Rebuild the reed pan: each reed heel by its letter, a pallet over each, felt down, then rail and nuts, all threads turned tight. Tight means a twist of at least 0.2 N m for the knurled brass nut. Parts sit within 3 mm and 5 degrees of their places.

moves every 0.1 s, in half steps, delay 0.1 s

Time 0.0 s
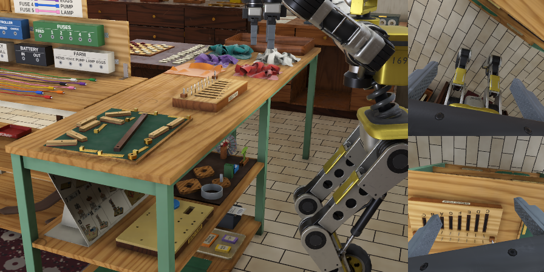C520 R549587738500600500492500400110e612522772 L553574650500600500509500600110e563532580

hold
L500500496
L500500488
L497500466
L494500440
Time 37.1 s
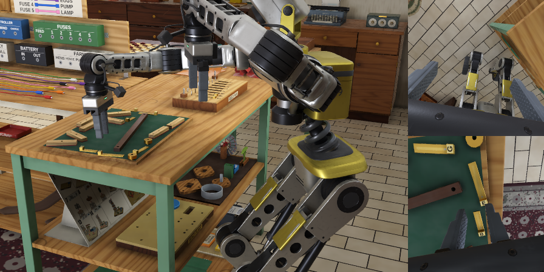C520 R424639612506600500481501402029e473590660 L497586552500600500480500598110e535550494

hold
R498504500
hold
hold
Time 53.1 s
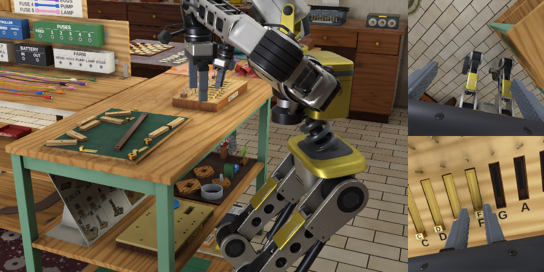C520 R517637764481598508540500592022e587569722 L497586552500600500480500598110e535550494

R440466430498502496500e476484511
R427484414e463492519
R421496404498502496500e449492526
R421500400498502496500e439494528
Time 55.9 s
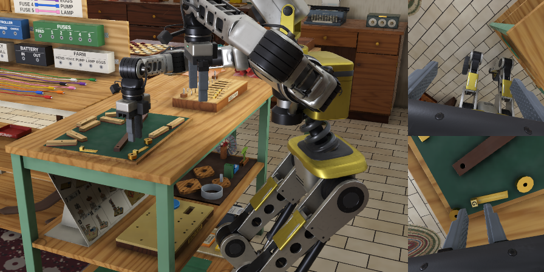C520 R449640614500600501549499587025e476595679 L497586552500600500480500598110e535550494

R500504500
hold
hold
R500502500
R500508500
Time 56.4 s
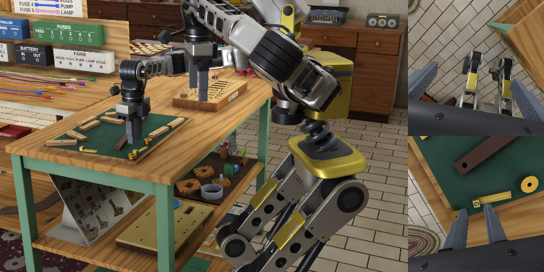C520 R449641613500600500549500587025e476595679 L497586552500600500480500598110e535550494

R500518500
R500528500
R500534500
R500532502
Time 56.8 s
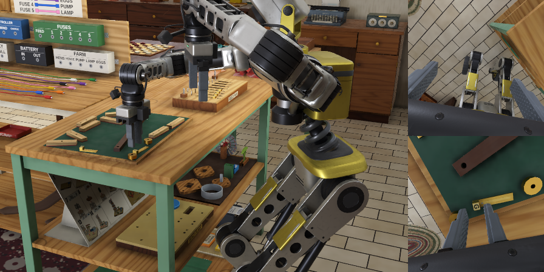C520 R449645613500600500549500587025e477598679 L497586552500600500480500598110e535550494

R500522500
R500512500
hold
hold
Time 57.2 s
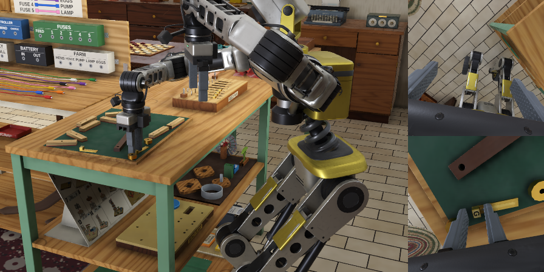C520 R449649613500600500549500587025e477599679 L497586552500600500480500598110e535550494

R500500500500502500475
hold
hold
hold
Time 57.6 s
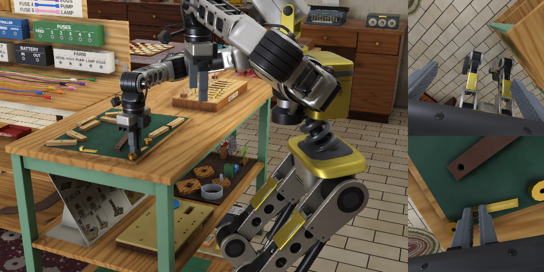C520 R449650613500600500550500587010e477599679 L497586552500600500480500598110e535550494

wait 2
R500490502
R500478504500498500500
R505450518500494500500
R511424536500490500500
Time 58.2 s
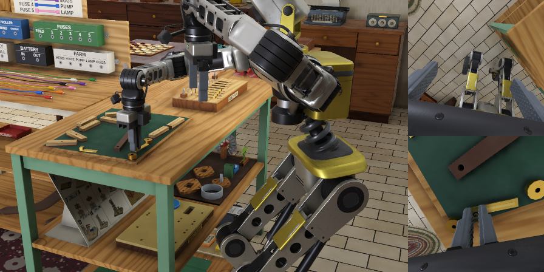C520 R450644615500600500548500588010e477597681 L497586552500600500480500598110e535550494

R520416565500482500500
R529426591500474498500
R535454611500468498500
R540480621500466498500
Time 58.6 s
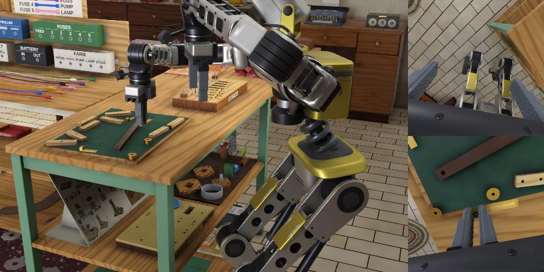C520 R455629633500600500532500595010e483591697 L497586552500600500480500598110e535550494

R542494625500464498500
R542500627500464500500
R544500627502464500500
R546500625502464498500
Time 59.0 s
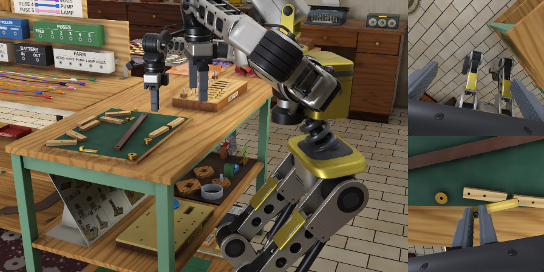C520 R464629660499600500506500600010e503588719 L497586552500600500480500598110e535550494

R546500623500464498500
R548502623500464500500
R550500623500464500500
R552500621502464500500
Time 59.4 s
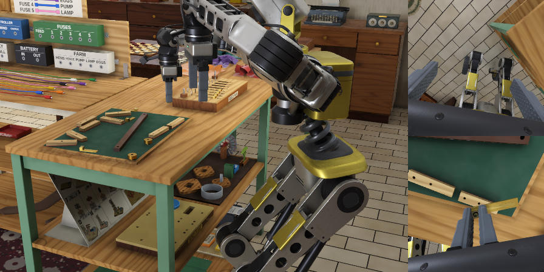C520 R473629683500600500483500598010e522583730 L497586552500600500480500598110e535550494

R554500620502464500500e622464514
R556500618500462500500e616472503
R558500618500464500500e606478493
R559500616500464500500e600482487
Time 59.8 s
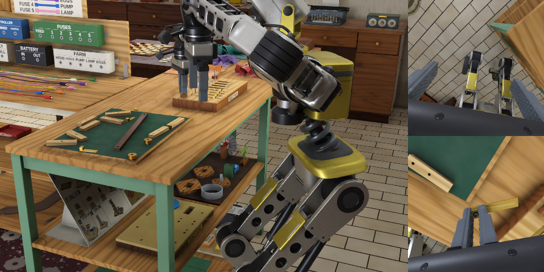C520 R486629712500600500454500589010e555574734 L497586552500600500480500598110e535551494

R561500616502462500500
R563500616502462500500
R565500614502464500500
R565498612500464500500e550502483
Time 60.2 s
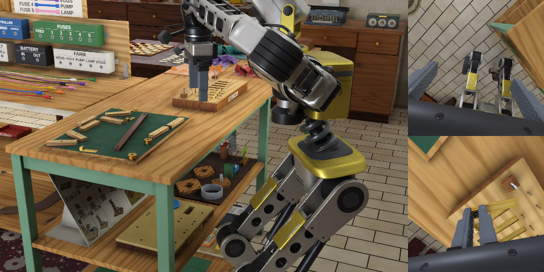C520 R498629734500600500435500576010e569572731 L497586552500600500480500598110e535550494

R565498614500462500500e536506487
R567502612502462498500e528506489
R567508606502466498500
R561516598502468500500
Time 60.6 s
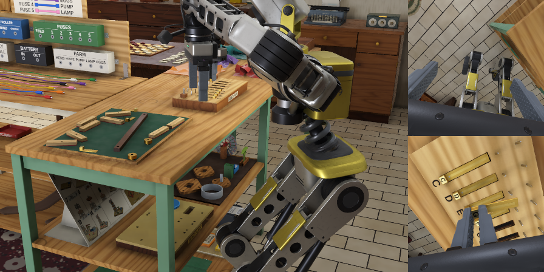C520 R513629758500600499417500556010e577573728 L497586552500600500480500598110e535550494

R546526577502474500500
R532532553502482500500
R515526530502490500500
R506514512
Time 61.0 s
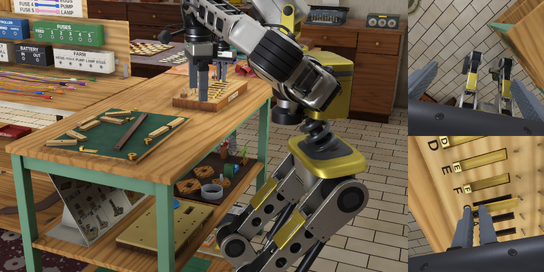C520 R522635773500600500409500541010e578575728 L497586552500600500480500598110e535550494

R500506502500498500500
R500502500
hold
hold
hold
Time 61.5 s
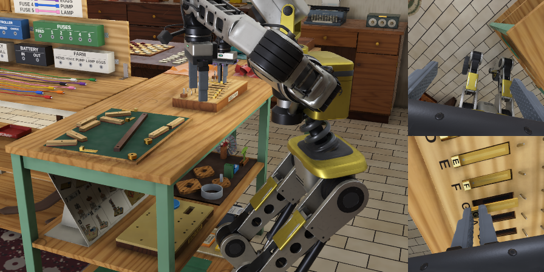C520 R522636773500600500408500540010e578575728 L497586552500600500480500598110e535550494

hold
R498504498504500498500
R498510498
R500514498504502498500
R500516500504500500500
